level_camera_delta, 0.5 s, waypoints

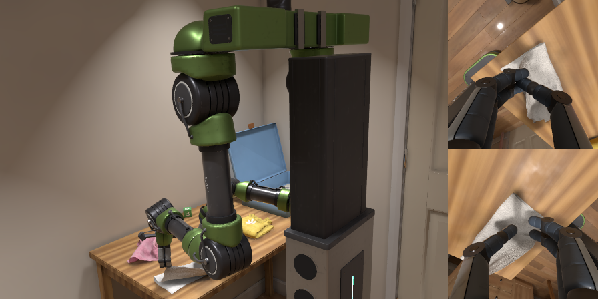R -82 695 1362, -3 100 3, 100 3 -7, 17, tips 0 -18 145, 12 16 147, -12 16 147. L -237 694 1223, -5 100 4, -8 -4 100, 0, tips 0 -2 139, 12 -1 143, -12 -1 143. Base. Camera 782, -1 24 97, 100 5 0

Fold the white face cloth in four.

R513502490498506498516t500493500i500508500m500508500 L500500499t500481487i500518490m500518490 B500499500
